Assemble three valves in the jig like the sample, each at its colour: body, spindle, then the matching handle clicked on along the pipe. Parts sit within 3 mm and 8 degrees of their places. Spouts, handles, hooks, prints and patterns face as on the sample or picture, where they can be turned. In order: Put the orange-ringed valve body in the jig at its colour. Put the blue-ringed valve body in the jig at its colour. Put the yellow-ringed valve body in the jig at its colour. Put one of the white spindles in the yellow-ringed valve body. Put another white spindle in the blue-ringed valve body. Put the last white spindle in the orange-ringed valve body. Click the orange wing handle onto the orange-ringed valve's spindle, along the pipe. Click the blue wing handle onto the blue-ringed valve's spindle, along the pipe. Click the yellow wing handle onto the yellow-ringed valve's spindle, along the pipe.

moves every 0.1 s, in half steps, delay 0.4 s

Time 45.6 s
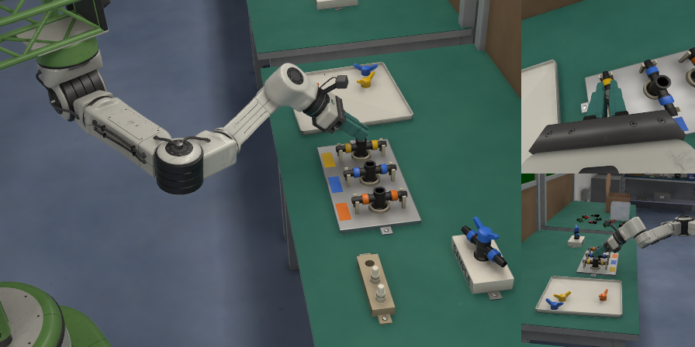C536 R541754627576565500500500400011e439723564

R500502500501500503512
hold
R500500500499500502500
hold
hold
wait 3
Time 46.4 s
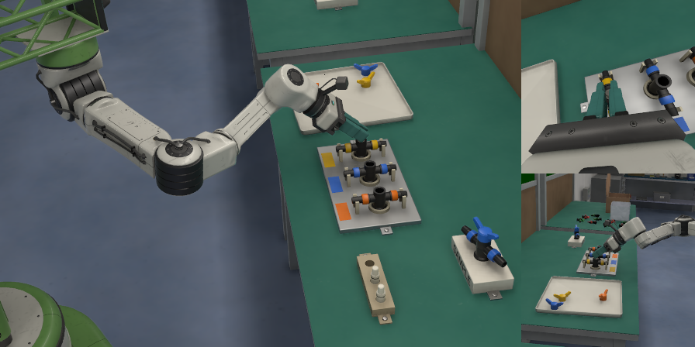C536 R541754627576565500500500400011e440723564

R500496500
R499480497
R498462490500500500507
R497448461500504500500
R496444431500508500500
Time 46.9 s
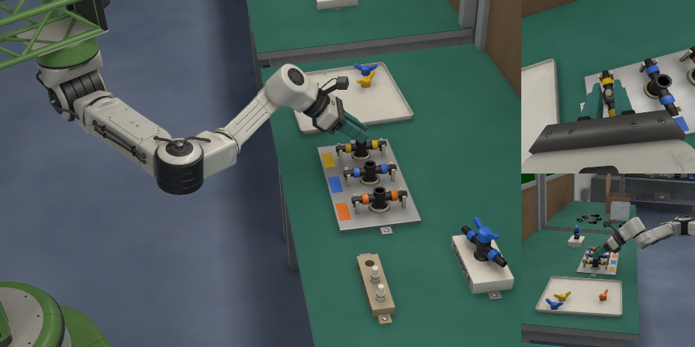C536 R541754627576565500500500400023e440723564

R493452405500514500500
R493464392500520500500
R492478385500522500500
R492484383500520500500e454484467
R492490383500518500500
